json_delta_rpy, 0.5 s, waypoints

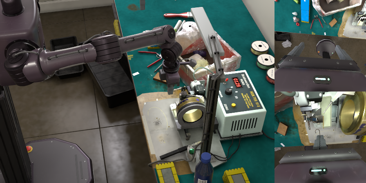R 624 -133 133, 0 0 -100, 1 -100 0, 1. L 557 200 374, 0 0 -100, 0 -100 0, 110. Camera 291 -1465 1454, 10 71 -70, 99 -16 -2

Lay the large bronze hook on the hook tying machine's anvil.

{"right": {"position": {"x": 25.5, "y": -6.8, "z": -5.1}, "rotation": {"roll": 0.0, "pitch": 0.1, "yaw": -0.1}, "grip": 0.00}, "left": {"position": {"x": 0.3, "y": 0.3, "z": -0.1}}}
